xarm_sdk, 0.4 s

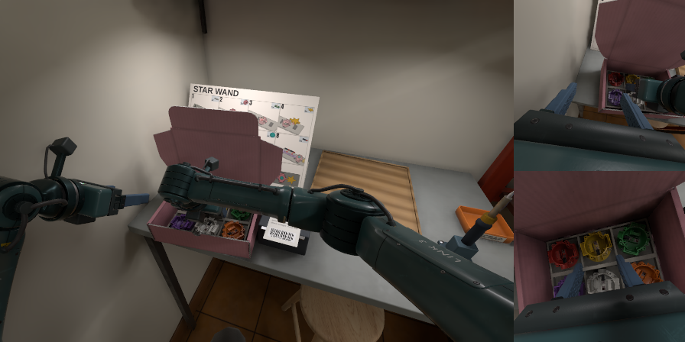R 544 67 865, 46 -15 -87, -31 -95 0, 59. L 507 236 978, 71 -29 -64, -38 -93 0, 80. Base. Head -6 38. Camera 115 -9 1327, 78 -8 -62, -11 -99 0
right.set_servo_cartesian([543.8, 67.0, 864.7, 179.8, -29.1, -17.7])
right.set_gripper_position(455)
left.set_servo_cartesian([507.5, 235.9, 978.5, -179.7, -50.0, -22.5])
left.set_gripper_position(616)
base.move(0.0, 0.0, 0.0)
head.move(-6.1, 38.0)

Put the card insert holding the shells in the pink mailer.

right.set_servo_cartesian([542.8, 67.6, 858.8, 179.9, -29.1, -17.7])
right.set_gripper_position(541)
left.set_servo_cartesian([507.4, 235.9, 978.6, -179.7, -49.9, -22.5])
base.move(-0.2, -0.1, 0.0)
